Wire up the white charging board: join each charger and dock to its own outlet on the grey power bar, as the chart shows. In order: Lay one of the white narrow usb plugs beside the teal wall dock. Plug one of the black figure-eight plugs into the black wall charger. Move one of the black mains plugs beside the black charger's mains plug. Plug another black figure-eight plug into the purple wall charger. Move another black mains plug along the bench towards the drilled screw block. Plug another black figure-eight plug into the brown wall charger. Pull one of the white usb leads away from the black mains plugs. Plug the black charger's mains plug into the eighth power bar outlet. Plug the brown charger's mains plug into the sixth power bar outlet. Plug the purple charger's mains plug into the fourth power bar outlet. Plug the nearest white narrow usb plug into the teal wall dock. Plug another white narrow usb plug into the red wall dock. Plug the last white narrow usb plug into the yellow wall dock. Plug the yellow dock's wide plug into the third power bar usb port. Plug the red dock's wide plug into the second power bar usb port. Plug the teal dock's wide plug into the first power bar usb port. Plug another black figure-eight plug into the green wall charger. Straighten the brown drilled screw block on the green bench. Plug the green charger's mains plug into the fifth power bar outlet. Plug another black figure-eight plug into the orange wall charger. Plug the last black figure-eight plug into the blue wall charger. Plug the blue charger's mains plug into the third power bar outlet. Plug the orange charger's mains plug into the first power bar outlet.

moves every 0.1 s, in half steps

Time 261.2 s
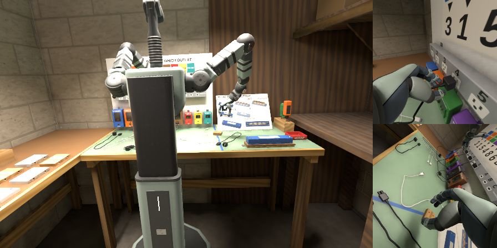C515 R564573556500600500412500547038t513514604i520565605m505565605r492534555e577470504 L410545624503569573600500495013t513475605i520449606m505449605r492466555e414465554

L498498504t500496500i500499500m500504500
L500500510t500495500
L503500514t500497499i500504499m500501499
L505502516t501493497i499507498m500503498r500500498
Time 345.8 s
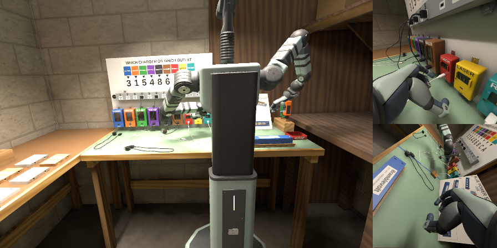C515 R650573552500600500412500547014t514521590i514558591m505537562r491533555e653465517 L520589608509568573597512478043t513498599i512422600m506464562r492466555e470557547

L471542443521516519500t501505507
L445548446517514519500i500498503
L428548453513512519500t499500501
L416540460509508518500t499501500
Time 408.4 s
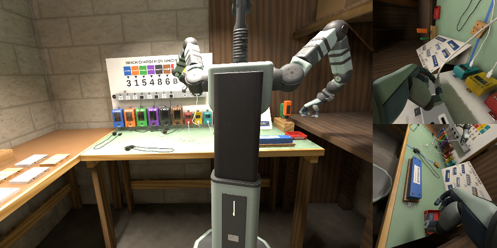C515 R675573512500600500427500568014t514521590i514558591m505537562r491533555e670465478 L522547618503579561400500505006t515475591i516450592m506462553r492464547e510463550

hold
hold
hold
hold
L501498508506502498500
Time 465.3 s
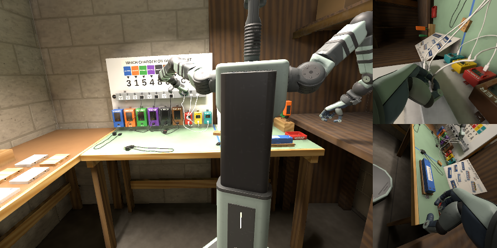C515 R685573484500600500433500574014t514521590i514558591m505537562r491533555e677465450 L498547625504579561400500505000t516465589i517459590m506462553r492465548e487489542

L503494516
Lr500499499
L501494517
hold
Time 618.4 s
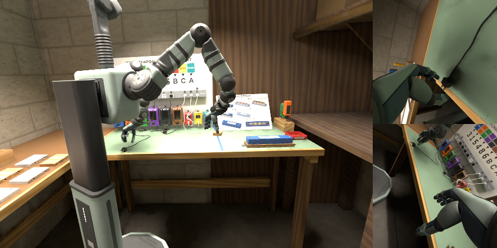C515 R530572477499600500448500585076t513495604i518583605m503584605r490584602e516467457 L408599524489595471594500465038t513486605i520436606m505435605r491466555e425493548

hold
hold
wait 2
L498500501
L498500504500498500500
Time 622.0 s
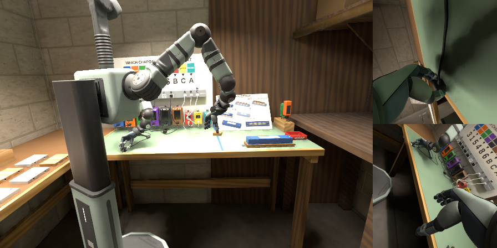C515 R530572477499600500448500585076t513495604i518583605m503584605r490584602e516467457 L400612524476572434594500466019t513476604i520444605m506444605r491466553e423510555

Lt503473488i498516494m498514494r500500498
Lt503478492i499513496m499511496r500500498
L497496499t502481493i499511496m500509496r500500498
L497486499t502482494i499510497m500508497r500500498
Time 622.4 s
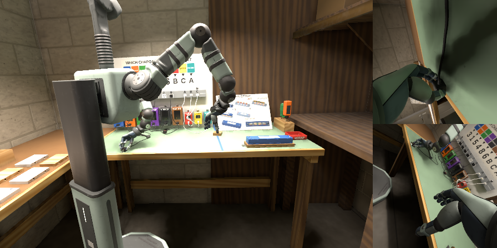C515 R530572477499600500448500585076t513495604i518583605m503584605r490584602e516467457 L400612524476572434594500466020t513477604i520445605m506444605r491466550e423510555

L496476500t502483494r500499498
L495466503m499507497r500499498
L492450510500502500500r500499498
L487424520t502480494i498511497m500509497
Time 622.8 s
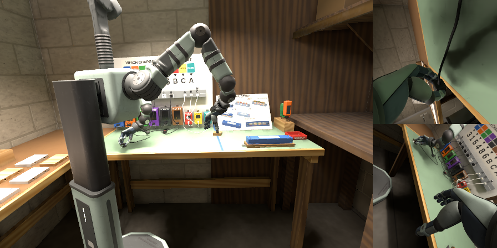C515 R530572477499600500448500585076t513495604i518583605m503584605r490584602e516467457 L400603525476572435594500465020t513477604i520444605m505444604r491465548e421503555

L481404534500504500500t503478492i498512496m500510496r500499499
L475400547500508500500t503476491i498513496m500511496r500499499
L470406557500512500500t503473489i498515495m499512495r500499499
L465414568500514500500t504470487i498516494m499514494
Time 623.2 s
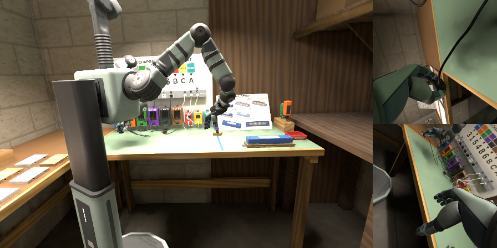C515 R530572477499600500448500585076t513495604i518583605m503584605r490584602e516467457 L395583536472572437591499459019t513476604i519444605m505444605r491464547e415483553

L462424574500518500500t503477491i499513496m499510496
L458430579500524500500t502479492i499512496
L457436580500530500500t502479493m499509497
L452442581501536502500t502480493i498511497
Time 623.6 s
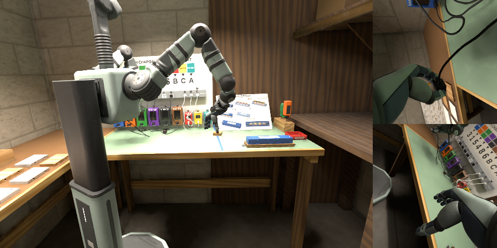C515 R530572477499600500448500585076t513495604i518583605m503584605r490584602e516467457 L386569553461572442583499444020t513477604i520444605m505444605r491464547e412470546

L452448576501540502500e498470471
L454454573502542499500t502478492i499512496m500510496
L455458570502542499500t503475490i499514495m500511495
L455462567502540499500t503473489i498516495m500512495
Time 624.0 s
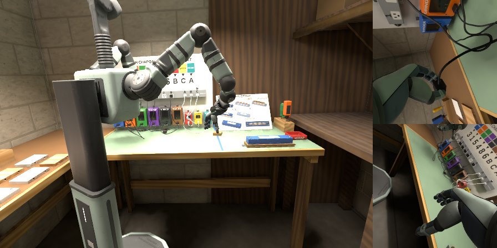C515 R530572477499600500448500585076t513495604i518583605m503584605r490584602e516467457 L376560568447572456563500422019t513476604i520445605m505444605r491464547e410463540

L457466563500540500500i498515495
L460468559500542500500
L462470555502542499500
L464472552502540499500
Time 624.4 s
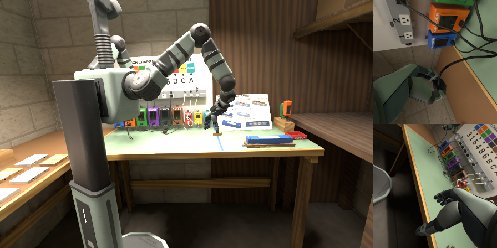C515 R530572477499600500448500585076t513495604i518583605m503584605r490584602e516467457 L369553581437573474538499407019t513476604i520445605m505445605r491464547e405458538

L468474547502540499500t503474490i498514495
L471476543502540499500
L473480539502540499500
L476482537502540499500t503475491m499511496
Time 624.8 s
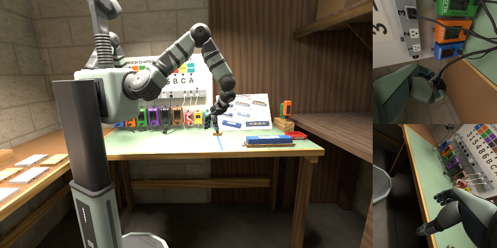C515 R530572477499600500448500585076t513495604i518583605m503584605r490584602e516467457 L363549591432573493510499400019t513477604i520445605m505445604r491464547e397453536

L481484534502540499500t503476491i498513496
L483486530502540499500
L486488526502540499500t502478492i498512496m500509496
L486488523500540500500t502484495i499509497m500506497
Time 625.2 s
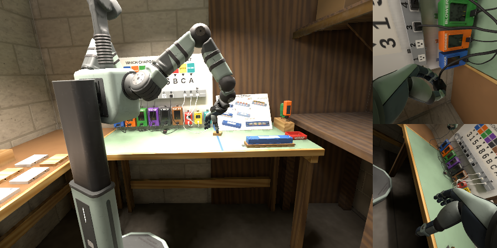C515 R530572477499600500448500585076t513495604i518583605m503584605r490584602e516467457 L361546598433573513481500402019t513477604i519445605m505445605r491464547e386449536

L490490521500540500500t502482494i499510497m500507497
L493492519500540500500t502483495
L495496515500540500500t502481494i499511497m500508497
L499496513500542500500t502480493m500509497e400500489
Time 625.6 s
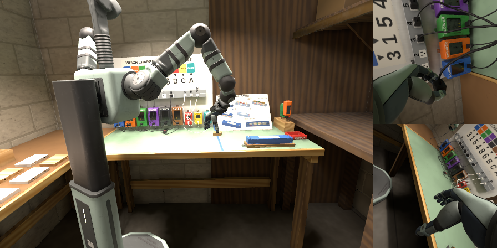C515 R530572477499600500448500585076t513495604i518583605m503584605r490584602e516467457 L360545602439573531454499411020t513477604i520445605m505444604r491464547e368447534

L499498510499542498500t502479493e433498481
L499498510499542498500i498512496e476496482
L499496510500540500500t503476491i498514495m499511496e495496492
L502494511502542499500t503473489i498515495m499512495e487502501
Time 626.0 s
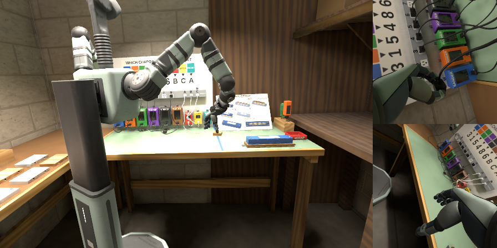C515 R530572477499600500448500585076t513495604i518583605m503584605r490584602e516467457 L361544605451574546431499428019t513477604i520445605m505445604r491464547e360446531

L502496511502542499500t503470487i498516494m499513494e477508508
L500498512502542499500t503473489i498515495m500511495e474512515
L499498510500542500500t503471487i498516494m500513494e477514520
L499498510500542500500t503472488m500512495e486516526
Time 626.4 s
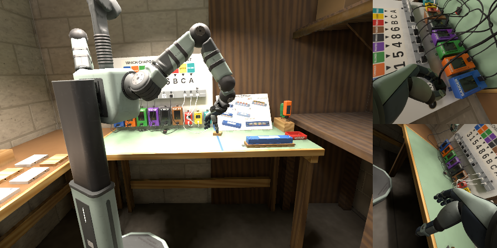C515 R530572477500600500448500585076t513495604i518583605m503584605r490584602e516467457 L362544608467574559412500452019t513476604i520445605m506445604r491464547e355448533

L501500509500542500500t503473489i498515495m499512495e495518532
L503500508500540500500t503476491i498513496m499511496e501520538
L504500509499540498500t502483494i498510497m499507497e505522542
L505500511499540498500t502483495i498509497m499507498e507528548
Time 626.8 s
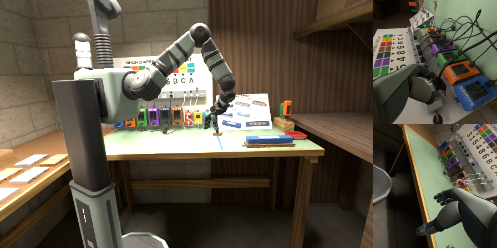C515 R530572477499600500448500585076t513495604i518583605m503584605r490584602e516467457 L363544611486574565402500479020t513477604i520445605m506444605r491464547e355452540

L504500521500540500500t502484495e501534549
L504500540500538500500e484540546
L504502554500532500500t502482494i499510497
L503500560502520499500t503479493i499512497m500509497
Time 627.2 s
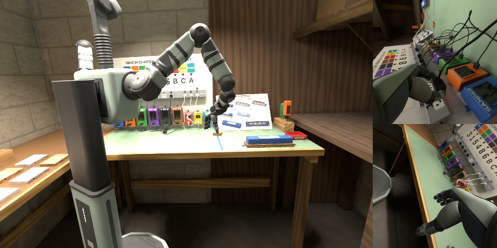C515 R530572477499600500448500585076t513495604i518583605m503584605r490584602e516467457 L365545618501575567400500502020t513477604i520445605m505445605r491464547e353459549

L502498547502508499500t503474490i498514495m500511495
L502498522
Lt502478492i498512496m499509496
Lt502479493i499511497m499508497
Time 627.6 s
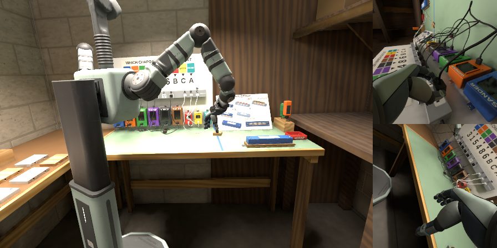C515 R530572477500600500448500585076t513495604i518583605m503584605r490584602e516467457 L365545625504574567400500506019t513477604i519445605m505445604r491464547e351463553

L500496496500500500500
hold
hold
Lt502480493m500507497
